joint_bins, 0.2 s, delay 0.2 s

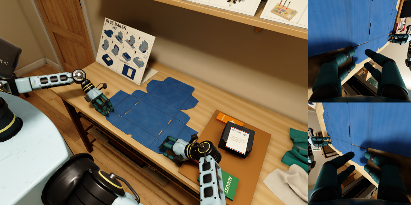R joints 20 64 -38 101 -67 63 -80, 420 -200 25, 1 77 -64, 0 -64 -77, 21, tips 19 -19 131, 19 18 131, -19 18 131, -19 -19 131. L joints 24 60 -41 101 -71 64 -76, 423 167 25, -1 -76 -64, -1 -64 76, 21, tips 19 19 131, 19 -18 131, -19 -18 131, -19 19 131. Torso joints 660. Base. Camera 49 -388 743, 57 39 -72, 58 -81 2

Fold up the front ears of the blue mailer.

129 128 128 129 128 128 129 50 128 128 128 128 128 128 128 128 128 128 128 128 128 129 128 130 128 128 129 50 128 128 128 128 128 128 128 128 128 128 128 128 128 128 128 128
